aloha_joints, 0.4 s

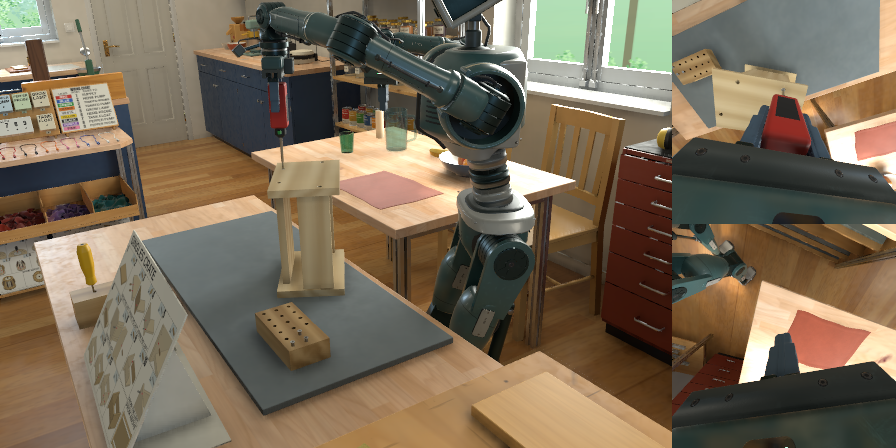R joints 82 114 -64 132 -74 102 -42, 219 -436 351, 0 0 -100, 88 -47 0, 0. L joints 120 8 -102 65 -61 95 53, 506 16 455, 4 0 -100, -5 -100 0, 42. Torso joints 472. Base. Camera 328 1536 737, 3 -93 -37, -100 -1 -5
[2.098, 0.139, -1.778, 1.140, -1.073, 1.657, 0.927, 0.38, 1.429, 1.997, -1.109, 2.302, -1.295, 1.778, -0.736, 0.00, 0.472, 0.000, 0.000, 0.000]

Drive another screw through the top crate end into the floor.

[2.090, 0.135, -1.773, 1.134, -1.075, 1.661, 0.872, 0.29, 1.429, 1.993, -1.106, 2.300, -1.293, 1.781, -0.735, 0.00, 0.471, 0.000, 0.000, 0.000]
